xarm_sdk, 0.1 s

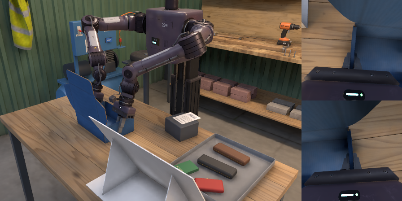R 542 -117 40, 36 -1 -93, -4 -100 0, 9. L 541 128 43, 36 -1 -93, -3 -100 0, 9. Base. Camera 1174 979 666, -64 -65 -41, -71 70 1
right.set_servo_cartesian([541.5, -117.2, 40.2, -179.8, -21.3, -2.3])
right.set_gripper_position(69)
left.set_servo_cartesian([541.4, 128.1, 43.0, -180.0, -21.1, -1.7])
left.set_gripper_position(68)
base.move(0.0, 0.0, 0.0)

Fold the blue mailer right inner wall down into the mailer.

right.set_servo_cartesian([544.5, -118.9, 28.5, -180.0, -25.5, -2.0])
right.set_gripper_position(65)
left.set_servo_cartesian([550.0, 126.4, 28.0, -180.1, -25.2, -1.5])
left.set_gripper_position(64)
